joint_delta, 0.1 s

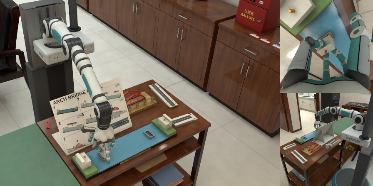R joints 7 78 36 0 66 -98, 793 -95 82, 0 0 -100, -1 100 0, 19, tips 0 -19 145, 90 -29 145, 11 13 145, -10 14 145, -90 -29 145. Torso joints 767. Base. Camera 1851 -708 1310, -64 50 -58, 58 81 5

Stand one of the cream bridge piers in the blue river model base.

R500502503500496500485t500515492i501499500m498489495r502489495l500500500 B500500500
